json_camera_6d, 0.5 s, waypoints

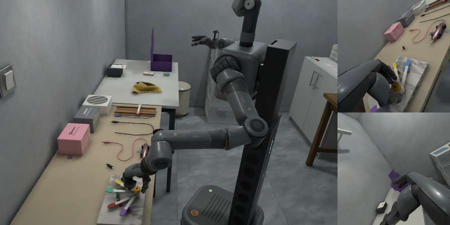R 165 -469 1846, -97 12 21, 11 -54 83, 96, tips 17 -13 122, 29 106 123, 6 107 125, -18 107 121. L -120 282 1053, -4 88 47, 90 23 -37, 35, tips 17 -20 124, 26 -72 125, 6 -72 124, -13 -40 66. Camera 818, 5 -88 -46
{"right": {"position": [0.165, -0.469, 1.846], "rotation": [-0.216, -0.833, -0.510, 0.112, -0.540, 0.834], "gripper": 0.096, "thumb": [0.017, -0.013, 0.122], "index": [0.029, 0.106, 0.123], "middle": [0.006, 0.107, 0.125], "ring": [-0.018, 0.107, 0.121]}, "left": {"position": [-0.120, 0.282, 1.053], "rotation": [0.433, -0.404, 0.806, 0.900, 0.234, -0.367], "gripper": 0.035, "thumb": [0.017, -0.020, 0.124], "index": [0.026, -0.072, 0.125], "middle": [0.006, -0.072, 0.124], "ring": [-0.013, -0.040, 0.066]}}

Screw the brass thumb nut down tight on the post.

{"right": {"position": [0.165, -0.469, 1.846], "rotation": [-0.215, -0.833, -0.510, 0.112, -0.540, 0.834], "gripper": 0.096, "thumb": [0.017, -0.013, 0.122], "index": [0.029, 0.106, 0.124], "middle": [0.006, 0.107, 0.125], "ring": [-0.018, 0.107, 0.121]}, "left": {"position": [-0.123, 0.281, 1.054], "rotation": [-0.617, -0.392, 0.682, 0.785, -0.252, 0.565], "gripper": 0.036, "thumb": [0.017, -0.020, 0.124], "index": [0.026, -0.072, 0.125], "middle": [0.006, -0.073, 0.124], "ring": [-0.013, -0.040, 0.066]}}
